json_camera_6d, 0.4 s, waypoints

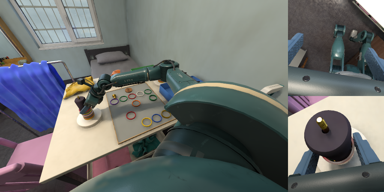R -327 62 527, -70 61 37, -17 -64 75, 59. L -391 142 59, 0 76 65, 65 -50 58, 110. Base. Head -50 41. Camera 490, 0 -76 -65
{"right": {"position": [-0.327, 0.062, 0.527], "rotation": [-0.693, -0.461, -0.554, -0.169, -0.644, 0.746], "gripper": 0.059}, "left": {"position": [-0.391, 0.142, 0.059], "rotation": [-0.763, -0.422, 0.490, 0.647, -0.498, 0.578], "gripper": 0.110}, "base": [0.000, 0.000, 0.000], "head": [-0.868, 0.711]}

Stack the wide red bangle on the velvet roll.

{"right": {"position": [-0.327, 0.063, 0.528], "rotation": [-0.694, -0.460, -0.554, -0.168, -0.645, 0.746], "gripper": 0.073}, "left": {"position": [-0.391, 0.142, 0.059], "rotation": [-0.763, -0.422, 0.490, 0.647, -0.498, 0.578], "gripper": 0.110}, "base": [0.000, 0.000, 0.000], "head": [-0.866, 0.711]}
